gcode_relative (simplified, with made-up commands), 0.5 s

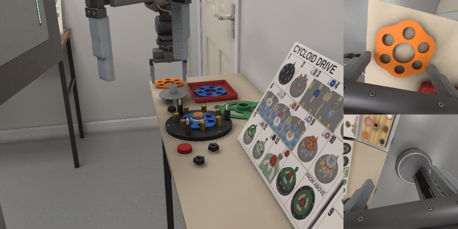R 395 -203 378, 0 0 -100, -66 -76 0, 110. L 284 799 30, 0 0 -100, 97 23 0, 110. Base. Camera 491 -701 511, -12 91 -38, 99 11 -5

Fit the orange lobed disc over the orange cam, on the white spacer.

T2 G91 G1 X4.7 Y1.7 Z-7.4 A-0.7 B2.8 C0.3 S110.0
